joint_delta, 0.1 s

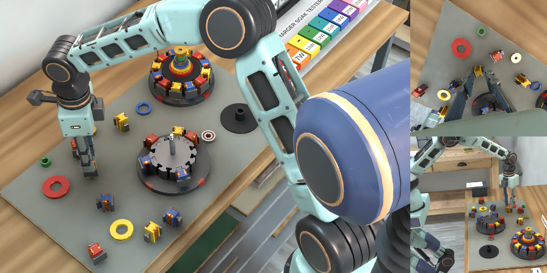R joints 18 44 35 88 -28 57 -20, 583 52 74, 0 1 -100, 70 -71 0, 30. Torso joints 306. Base. Camera -115 505 1106, 41 -49 -77, -77 -64 0

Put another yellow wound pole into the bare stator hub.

R498504497503497492502500 B500500500
